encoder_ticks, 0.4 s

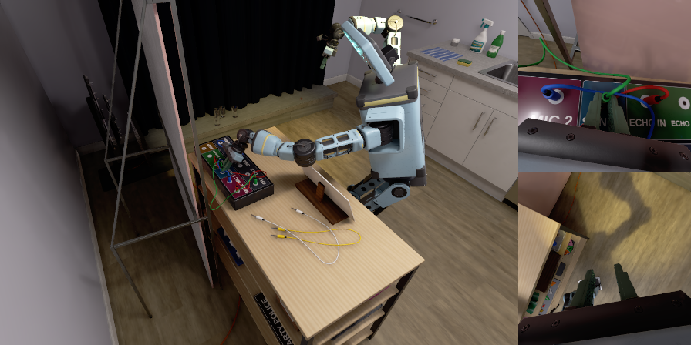R joints 15 131 20 111 -57 71 -150, 440 -372 359, 25 0 -97, 1 -100 0, 33. L joints 95 34 -71 51 40 -70 66, 722 450 91, 43 42 -80, 70 -72 0, 13. Torso joints 443. Base. Camera 126 1455 1086, 28 -70 -66, -93 -37 0
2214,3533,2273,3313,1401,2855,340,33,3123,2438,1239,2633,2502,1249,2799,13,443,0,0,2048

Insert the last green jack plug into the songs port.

2214,3536,2276,3308,1404,2858,339,33,3138,2436,1209,2621,2534,1256,2795,0,441,0,0,2048
